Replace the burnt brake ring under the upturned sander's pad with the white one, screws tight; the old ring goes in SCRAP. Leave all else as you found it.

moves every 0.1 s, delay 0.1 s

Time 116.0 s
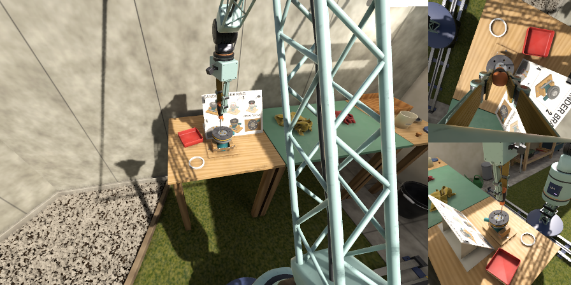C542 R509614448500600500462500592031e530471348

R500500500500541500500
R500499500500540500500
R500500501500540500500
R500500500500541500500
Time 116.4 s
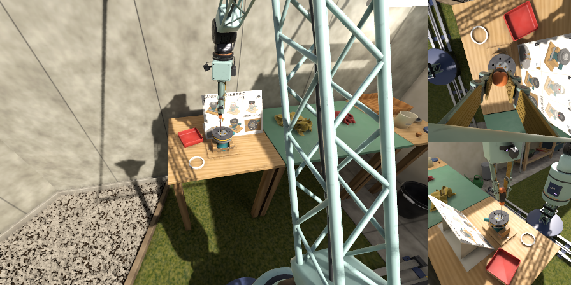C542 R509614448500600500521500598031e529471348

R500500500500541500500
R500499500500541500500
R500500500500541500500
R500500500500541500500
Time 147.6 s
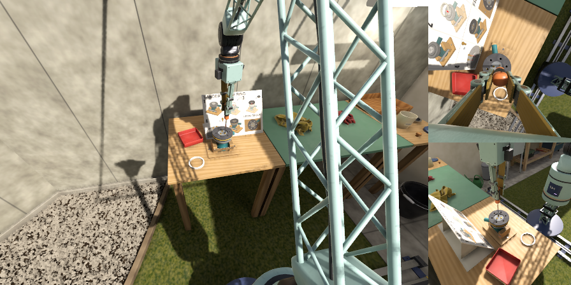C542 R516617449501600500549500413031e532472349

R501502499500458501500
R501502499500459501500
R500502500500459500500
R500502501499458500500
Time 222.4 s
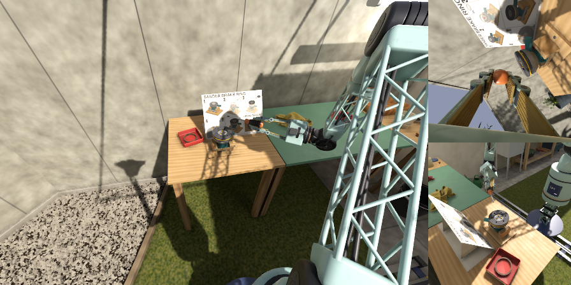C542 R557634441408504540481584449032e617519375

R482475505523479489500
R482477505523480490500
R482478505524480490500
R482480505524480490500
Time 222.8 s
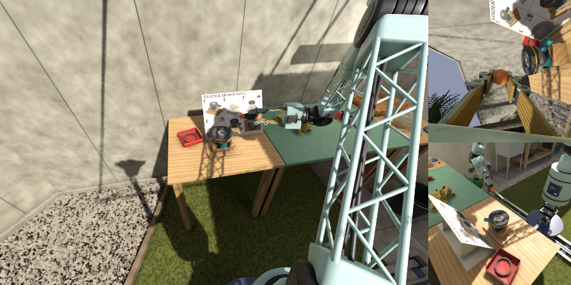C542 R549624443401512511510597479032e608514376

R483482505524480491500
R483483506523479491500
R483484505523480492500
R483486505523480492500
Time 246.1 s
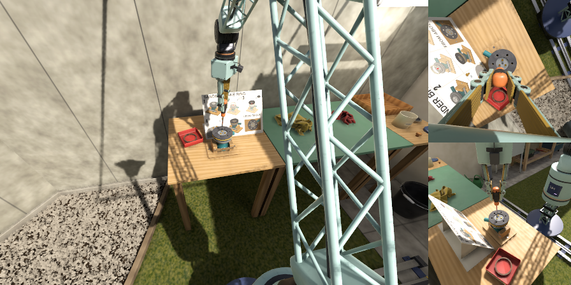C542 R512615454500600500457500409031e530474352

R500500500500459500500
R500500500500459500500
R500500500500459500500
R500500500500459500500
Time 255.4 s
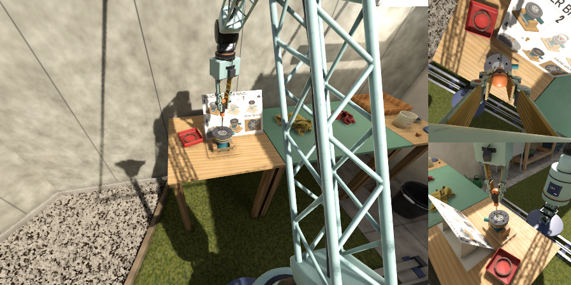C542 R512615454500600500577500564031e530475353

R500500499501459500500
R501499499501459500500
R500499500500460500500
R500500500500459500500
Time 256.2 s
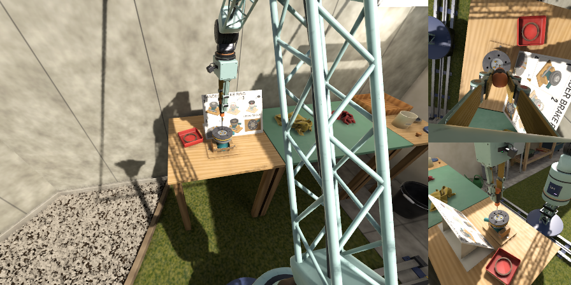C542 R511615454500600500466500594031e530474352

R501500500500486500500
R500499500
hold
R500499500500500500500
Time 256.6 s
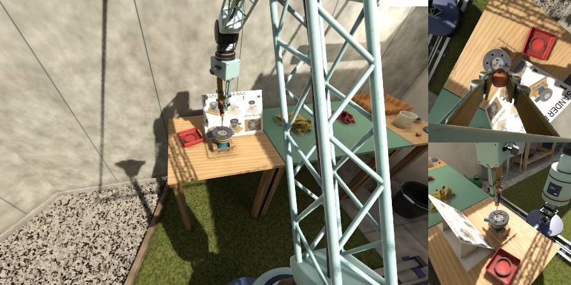C542 R512616454500600500441500581031e530474352

R500501500
R500505500
R500507500
R500506500
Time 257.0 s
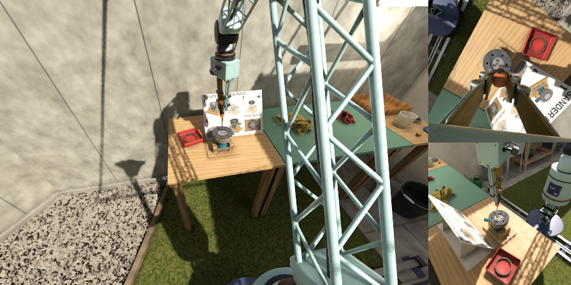C542 R512616454500600500441500581031e530475353

R500503501500510500500
R500503501500527500500
R500503501500538500500
R500503499501541500500
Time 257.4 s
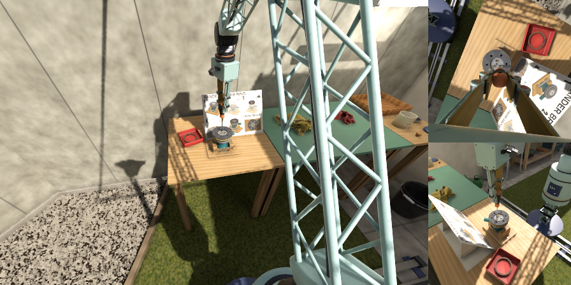C542 R512617454500600499456500590031e530475354

R500503499501541500500
R500503501500542500500
R500503501500542500500
R500503501500542500500
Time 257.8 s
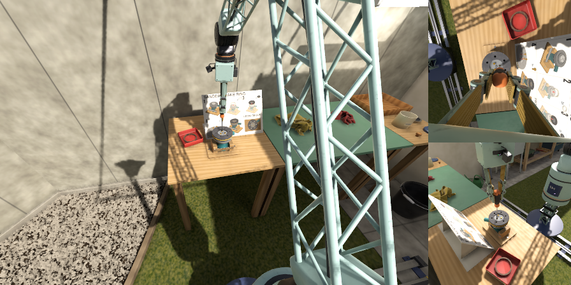C542 R512617454500600500515500599031e530475353

R501503499501542500500
R501503500500542500500
R500503500500541500500
R499503500500541499500
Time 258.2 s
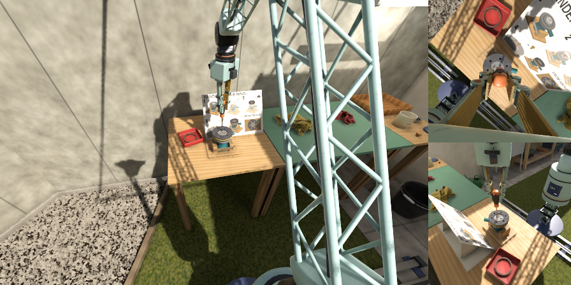C542 R512617454499600500570500572031e531475353

R499503500500542499500
R500503500500542500500
R502503500500541501500
R501503500500541501500
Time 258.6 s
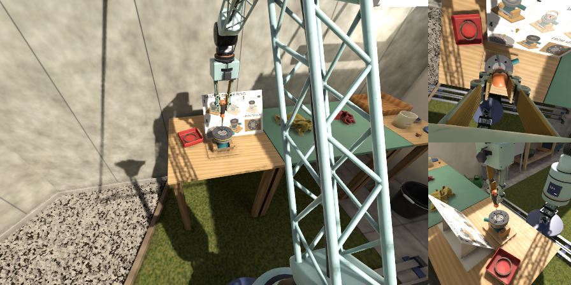C542 R511617454500600500598500519031e530475353

R500503499500542500500
R499503499500542499500
R500503501499542500500
R501503501499542501500
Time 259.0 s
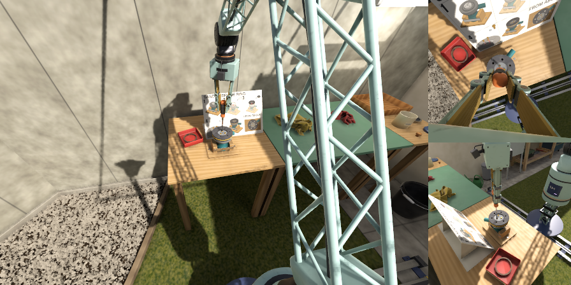C542 R512617454500600501591500459031e530475353

R501503501499541501500
R500503499500541500500
R498503499500542499500
R499503499500542500500
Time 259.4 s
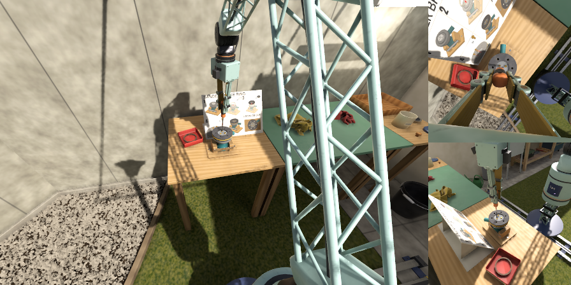C542 R512617455500600500551500414031e530475353

R500503499500541501500
R501503500500541502500
R500503500500542501500
R499503500500542500500
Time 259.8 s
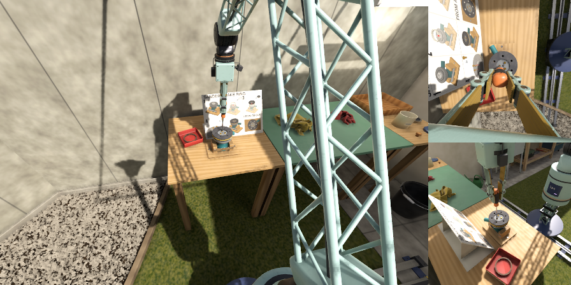C542 R512618454500600501493501400031e530475353

R499503500500542500500
R500503500500542501500
R501503500500542502500
R500503501500541501500
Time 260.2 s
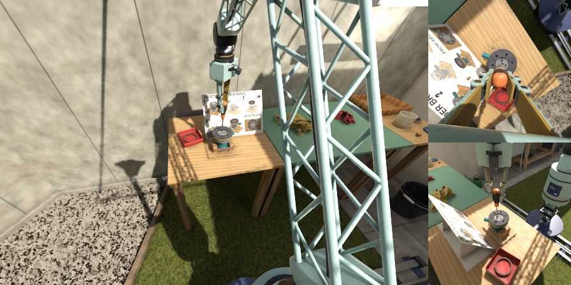C542 R511618454501600500436501423031e530475353

R500499500500529501500
R500494500
R500493499501491501500
R499495500500472500500
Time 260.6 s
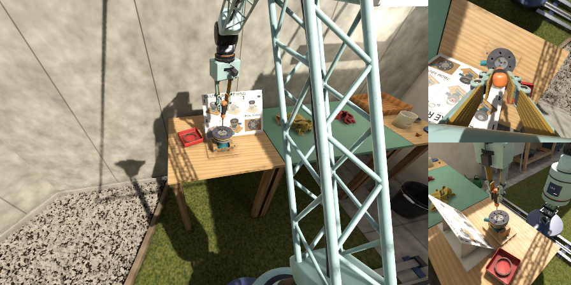C542 R512617454500600500411500455031e530475353

R500500500500462500500
R500500501499459500500
R500499500500459500500
R500500500500460500500
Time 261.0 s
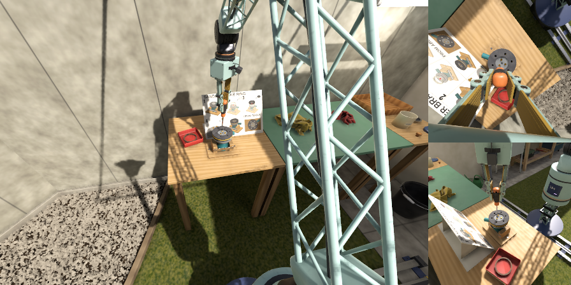C542 R512616454500600500443500418031e530475353

R501499500500460500500
R500500501500459500500
R500500500500459500500
R500500500500459500500
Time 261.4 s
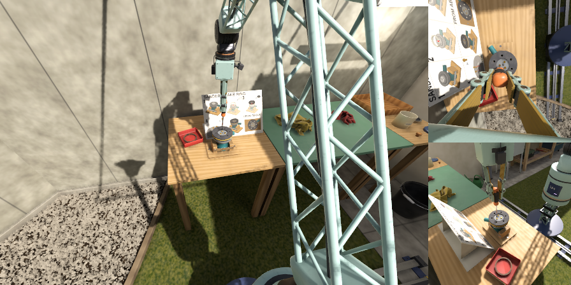C542 R512616454500600500500500400031e530475352

R500500500500459500500
R500500500500459500500
R500499500500459500500
R500499500500459500500
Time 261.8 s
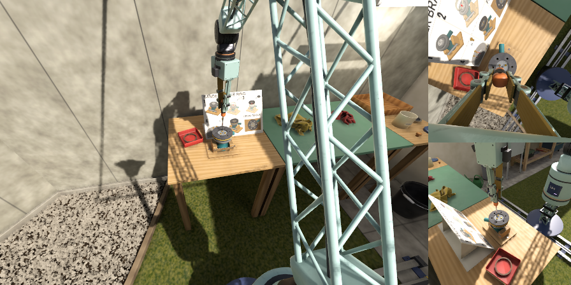C542 R512616454500600500558500418031e530475352

R500500500500459500500
R500500500500459500500
R500500500500459500500
R499500500500459500500
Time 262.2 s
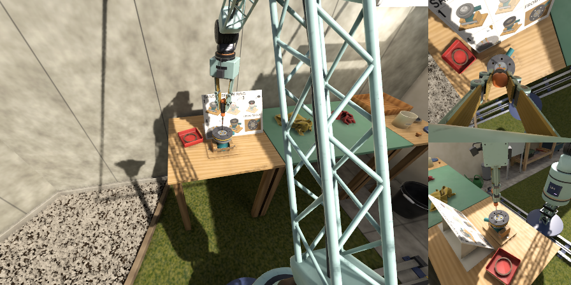C542 R512616454500600500594500466031e530475353

R499500500500460500500
R500500500500459500500
R500500500500459500500
R500500500500459500500
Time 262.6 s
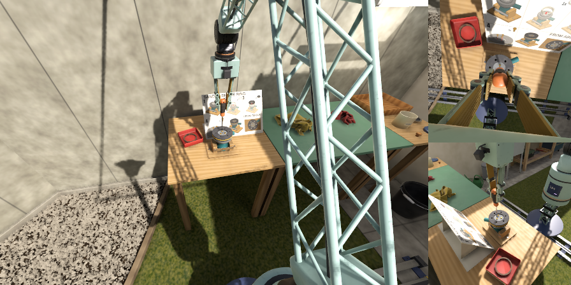C542 R511616454500600500596500526031e530475353

R500499500500459500500
R500499500500459500500
R500500500500459500500
R500500500500459500500
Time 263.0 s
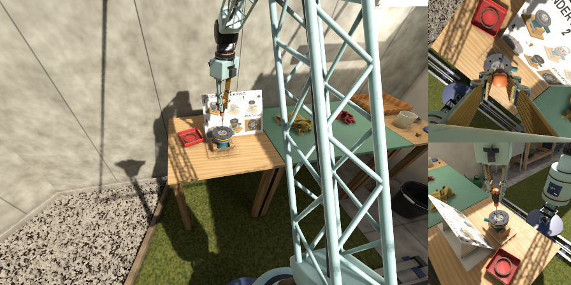C542 R511616454500600500564500577031e530475353

R500500500500459500500
R499499500500459500500
R500500498501459500500
R500500500500459500500
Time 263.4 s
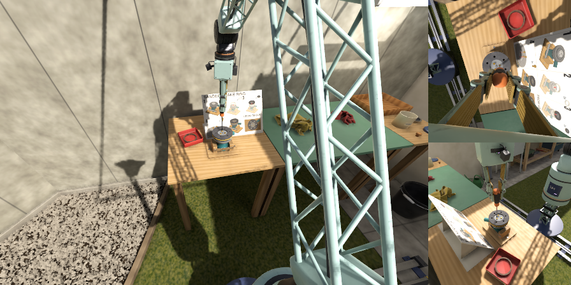C542 R511616454500600500508500600031e530475353

R500499500500459500500
R500500500500460500500
R500500499500473500500
R500499500500489500500
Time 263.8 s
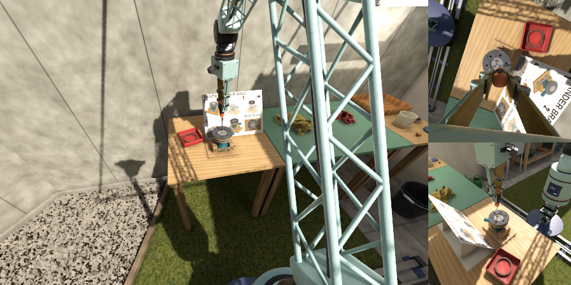C542 R511616454500600500449500586031e530475352

hold
hold
R500503500
R500506500
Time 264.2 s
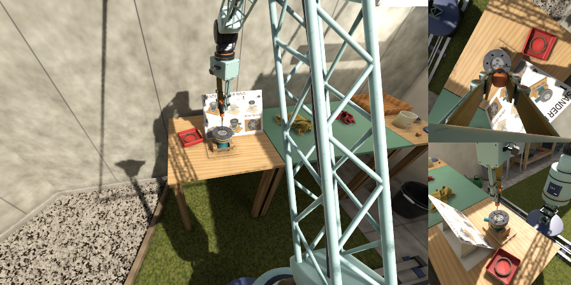C542 R511616454500600500441500581031e530475352

R500507500
R500505500500502500500
R501503500500516501500
R501503500500532501500
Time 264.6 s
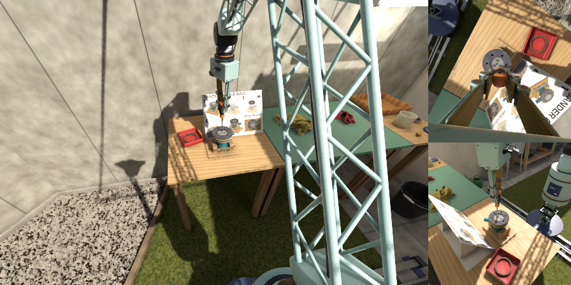C542 R511617454501600500442500582031e530475353

R500503500500540500500
R500503500500542500500
R500503500500542500500
R500503500500541500500
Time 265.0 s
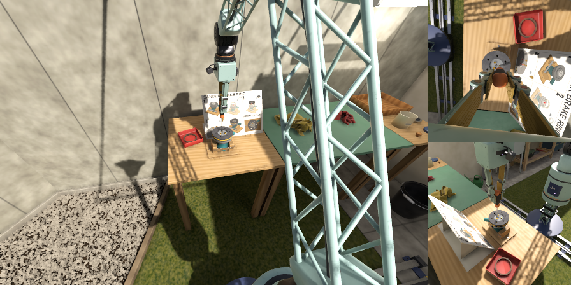C542 R512618454500600500491500600031e530475353

R500503500500541500500
R500503500500541500500
R500503500500541500500
R500503500500542500500
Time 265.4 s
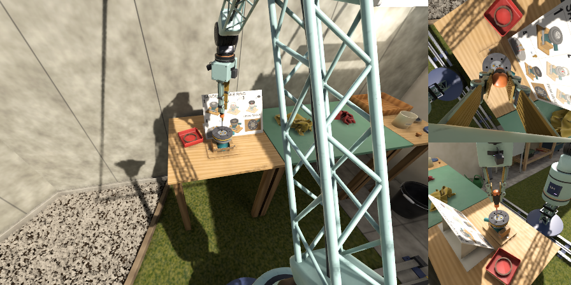C542 R512618454500600500550500587031e530475353

R500503501499542500500
R500503499500541500500
R500503499500541500500
R500503499500541500500
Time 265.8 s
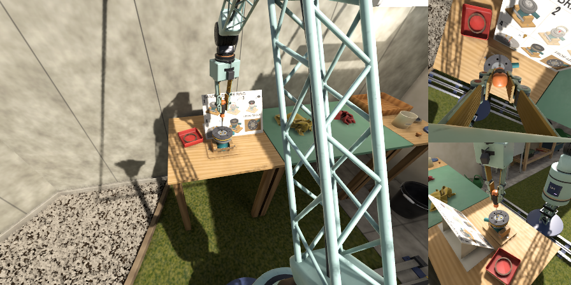C542 R512618454500600500591500542031e530475353

R500503501499541500500
R500503500499542500500
R500503499500542500500
R500503499500541500500
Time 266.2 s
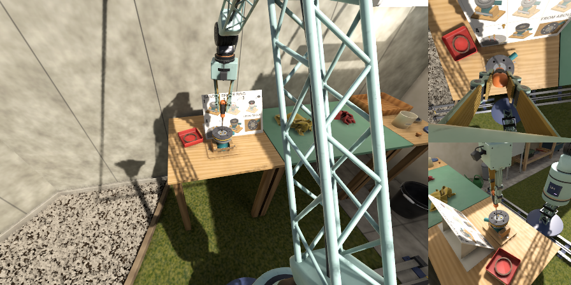C542 R512618455500600500598500482031e530475353

R500503501499541500500
R501503500499541501500
R499503499500542500500
R499503498501542500500
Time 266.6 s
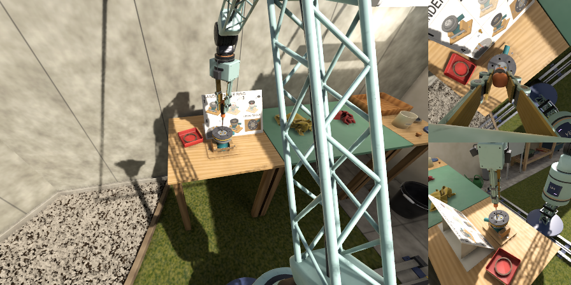C542 R512618455500600499570500429031e530475353

R499503501499541500500
R500503501499541501500
R501503500500541502500
R500503498501541501500
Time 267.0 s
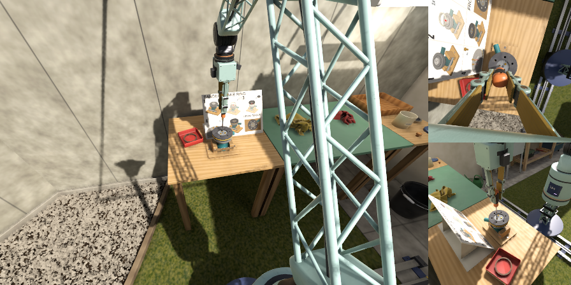C542 R511618455501600500516499401031e530476353

R499503500500541500500
R499503501499541500500
R500503500500542501500
R500503499501541501500
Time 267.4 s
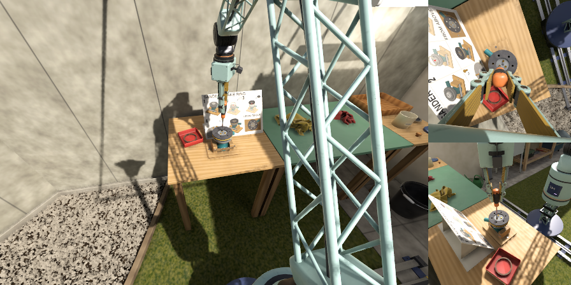C542 R511618454501600500457500410031e530475353

R500503499501541501500
R500502501499538501500
R500497500500523501500
R500493500500504501500
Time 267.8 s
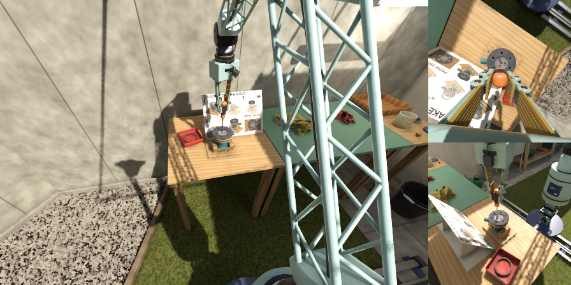C542 R512618454501600500414500450031e530475353

R499493500500482500500
R501497500500466500500
R500500500500460500500
R500499500500459500500
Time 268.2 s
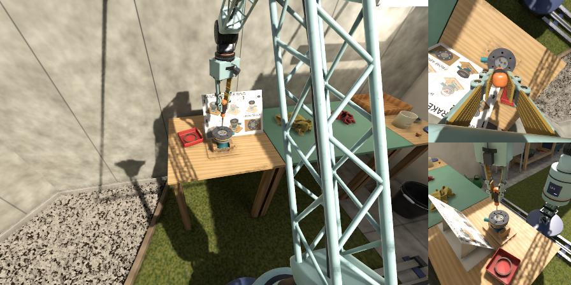C542 R512616454500600500425500434031e530474352

R500500501500459500500
R501500499500460500500
R500499499500460500500
R500499500500459500500
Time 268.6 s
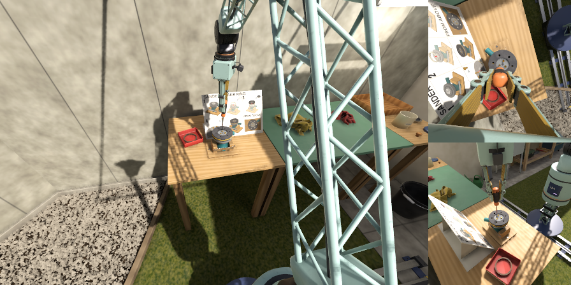C542 R512616454500600500476500403031e530474352

R500500502499459500500
R500500502499459500500
R500500501500459500500
R500500499501459500500
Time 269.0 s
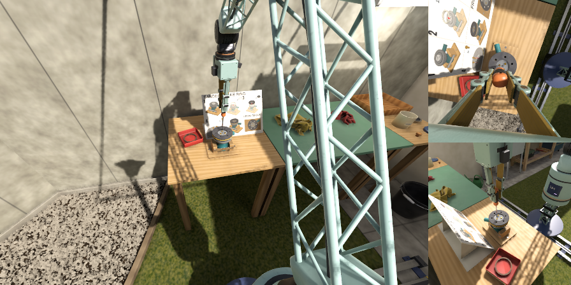C542 R512616455500600499536499407031e530475353

R500500499501459500500
R499500500500459500500
R500500501499459500500
R500500499500459500500
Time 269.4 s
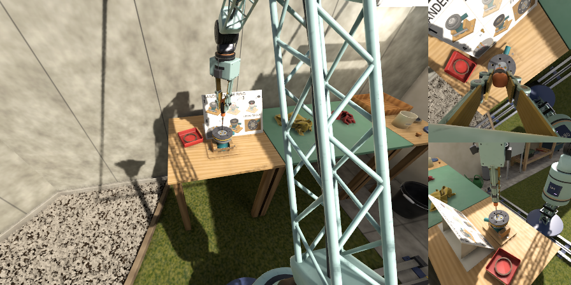C542 R512616454500600500583500445031e530475352

R500500500500459500500
R499499500500459500500
R500500500500459500500
R500500500500459500500
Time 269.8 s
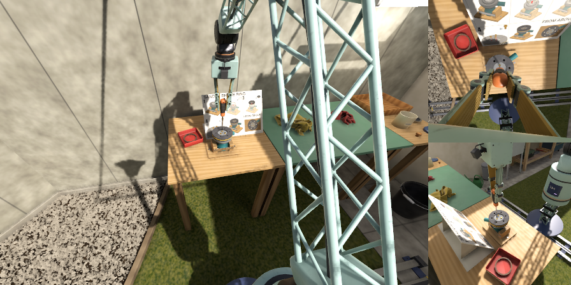C542 R512616454500600500600500502031e530475353

R500499501500459500500
R500500500500459500500
R500500499500459500500
R500500498501459500500
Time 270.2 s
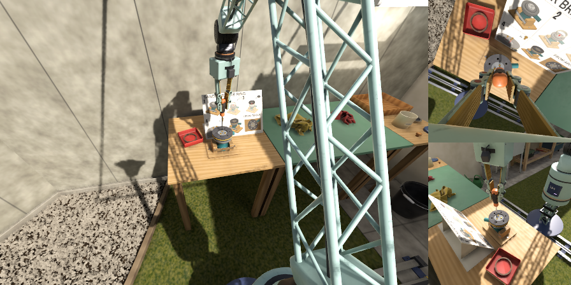C542 R512616454500600500580500559031e530475353

R499499500500459500500
R500499500500459500500
R501500500500459500500
R500500499500459500500
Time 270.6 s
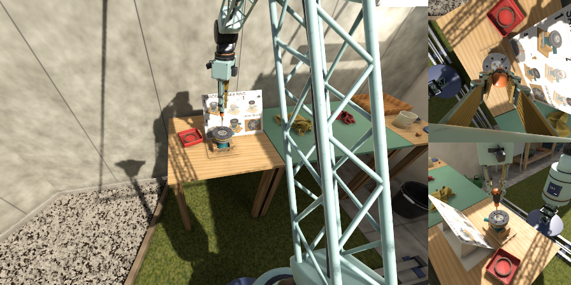C542 R511616454500600500531500595031e530475352

R500500500500459500500
R500500500500459500500
R500500500500459500500
R500499500500464500500
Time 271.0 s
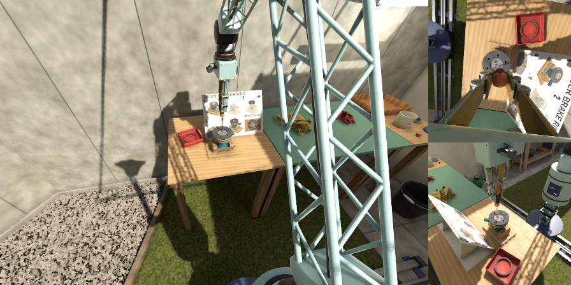C542 R512616454500600500471500596031e530475352

R500499500500480500500
R500500500500494500500
R500500500
R500500500500500500500
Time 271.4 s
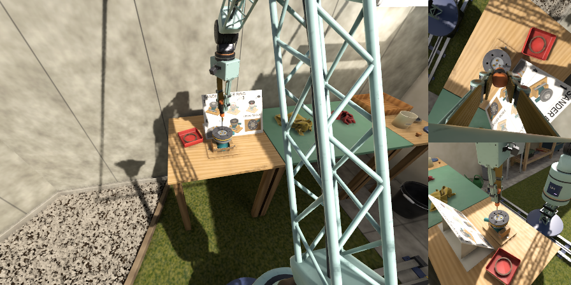C542 R511616454500600500441500581031e530474352

hold
R500501500
R500504500500499500500
R500506500
R500506500
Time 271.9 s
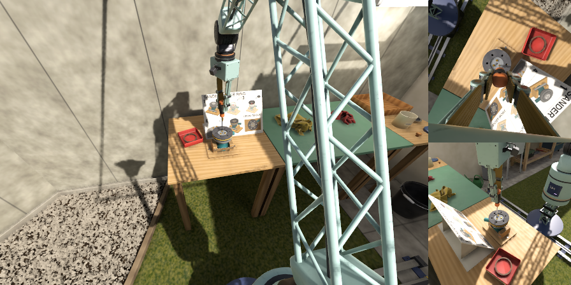C542 R512616454500600500441500581031e530475353

R500504500500505500500
R500503500500521500500
R500503500500535500500
R500504500500541500500
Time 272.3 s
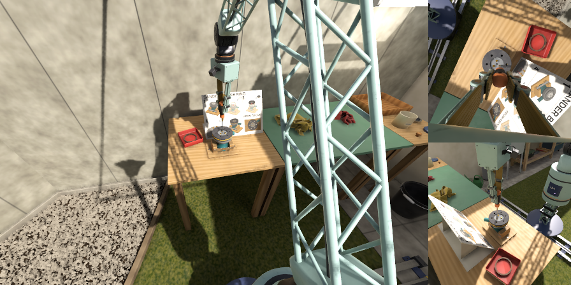C542 R512618454500600500451500587031e530475353

R500504500500542500500
R500503500500542500500
R500503500500542500500
R500504500500542500500
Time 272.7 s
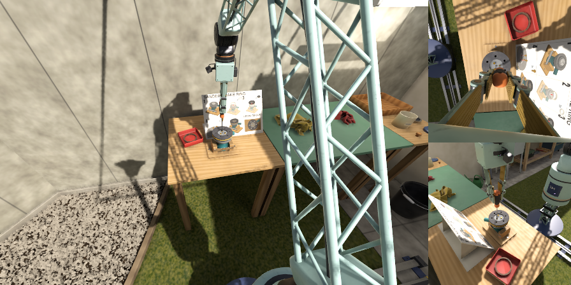C542 R511618454500600500510500600031e530475353

R500503500500542500500
R500503500500542500500
R500503500500543500500
R500503500500543500500
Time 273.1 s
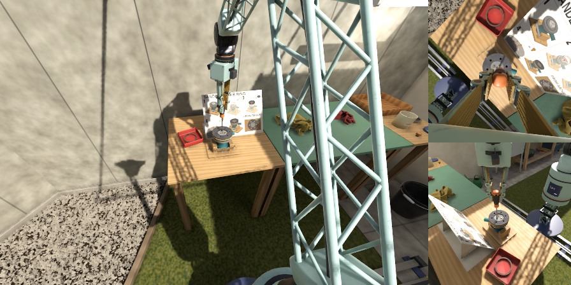C542 R511618454500600500565500576031e530475353

R500503500500543500500
R500503500500539500500
R500503500500524500500
hold
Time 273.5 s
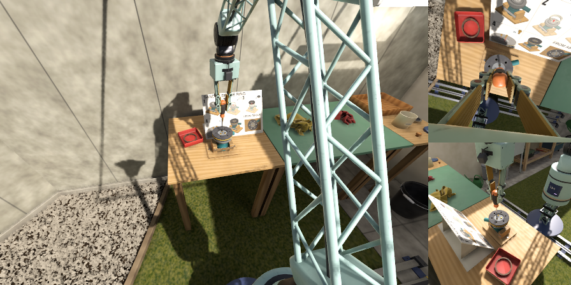C542 R511618454500600500596500527031e530475353

hold
R500503499500511500500
R500503500500519500500
R500503500500523500500
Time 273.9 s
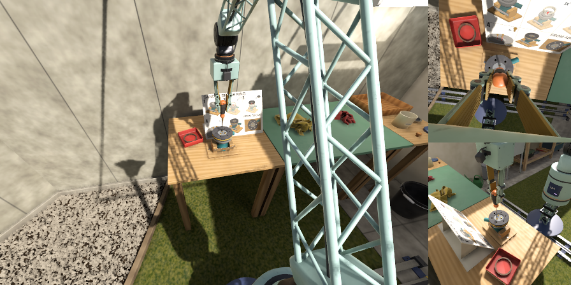C542 R511618454500600500599500517031e530475353

R501504501499522501500
R501503499500515501500
hold
hold
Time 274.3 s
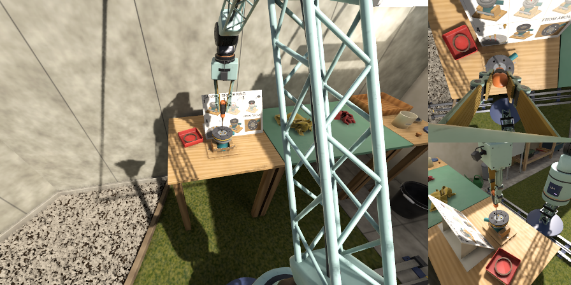C542 R512618454500600500600500491031e530475353

hold
hold
R500503501499498500500
R500501501499495500500
